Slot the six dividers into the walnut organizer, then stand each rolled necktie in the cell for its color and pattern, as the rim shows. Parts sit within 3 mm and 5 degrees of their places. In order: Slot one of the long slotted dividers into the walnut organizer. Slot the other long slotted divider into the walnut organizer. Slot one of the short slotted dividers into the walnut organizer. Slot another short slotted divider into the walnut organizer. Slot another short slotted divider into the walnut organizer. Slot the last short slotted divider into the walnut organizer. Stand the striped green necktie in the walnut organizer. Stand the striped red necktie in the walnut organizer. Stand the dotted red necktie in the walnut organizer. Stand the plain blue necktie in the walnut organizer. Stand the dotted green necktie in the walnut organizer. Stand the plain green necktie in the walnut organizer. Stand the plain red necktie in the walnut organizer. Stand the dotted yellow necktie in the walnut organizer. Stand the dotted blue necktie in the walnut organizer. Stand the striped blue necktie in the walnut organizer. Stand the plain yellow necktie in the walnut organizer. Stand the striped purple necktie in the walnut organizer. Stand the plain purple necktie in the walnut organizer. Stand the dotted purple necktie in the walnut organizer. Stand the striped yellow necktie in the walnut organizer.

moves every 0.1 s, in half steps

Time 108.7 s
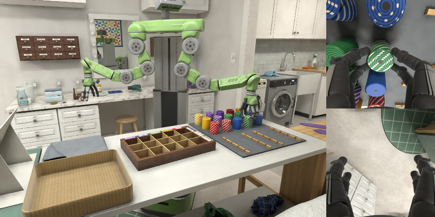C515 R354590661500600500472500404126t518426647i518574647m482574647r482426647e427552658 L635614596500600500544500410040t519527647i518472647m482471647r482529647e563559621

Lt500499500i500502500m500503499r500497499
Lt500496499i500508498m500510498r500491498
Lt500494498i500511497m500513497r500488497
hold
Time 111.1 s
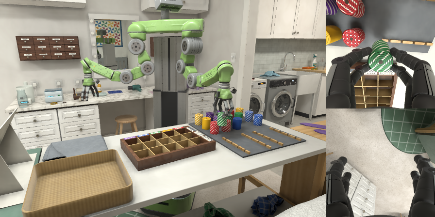C515 R354590660500600500472500404126t518426647i518574647m482574647r482426647e427552658 L577592547501600500544500410033t519525646i518476646m482474646r482526646e548553614

L404500453e487496480
L403500455e484496476
L402498457e484496473
L400498460e480494471
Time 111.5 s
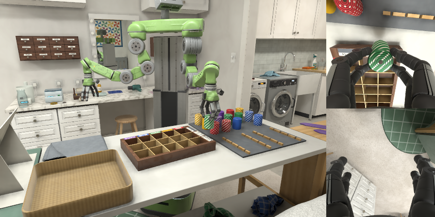C515 R354590660500600500473500404126t518426647i518574647m482574647r482426647e427552658 L556592537501600501544500410033t519525646i518476646m482474646r482526646e545552608

L400498463e479494470
L399498465e476496466
L398498466
L398496471
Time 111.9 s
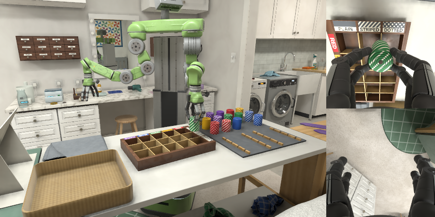C515 R354590660500600500472500404126t518426647i518574647m482574647r482426647e427552658 L532592528501600501544500410033t519525646i518476646m482474646r482526646e539551601

L397498472
L397498475498500503500
L396498477
L402504483
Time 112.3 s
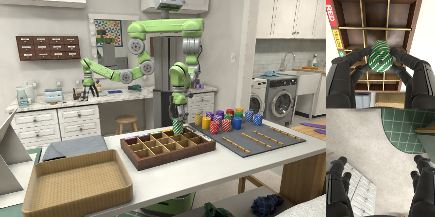C515 R354590660500600500472500404126t518426647i518574647m482574647r482426647e427552658 L509592522501600500544500410033t519525646i518476646m482474646r482526646e531551593

L411510487
L440516490
L468518494
L491514499
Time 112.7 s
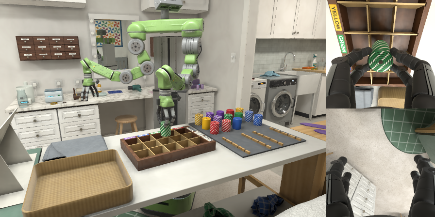C515 R354590660500600500473500404126t518426647i518574647m482574647r482426647e427552658 L495595520500600500544500410033t519525646i518476646m482474646r482526646e525552588

Lt500494498i500509497m500511497r500488497
Lt500495499i500507498m500508498r500491498
hold
hold
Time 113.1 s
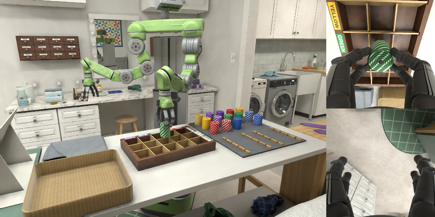C515 R354590661500600500472500404126t518426647i518574647m482574647r482426647e427552658 L495596520500600500544500410034t519525646i518475646m482474646r482526647e525553589

hold
hold
L504498500
hold
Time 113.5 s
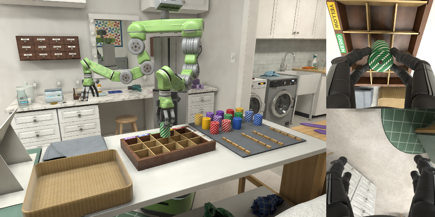C515 R354590660500600500472500404126t518426647i518574647m482574647r482426647e427552658 L495596520500600500544500410034t519525646i518475646m482474646r482526647e525553589

L503498502
hold
hold
L503524502
L505552503
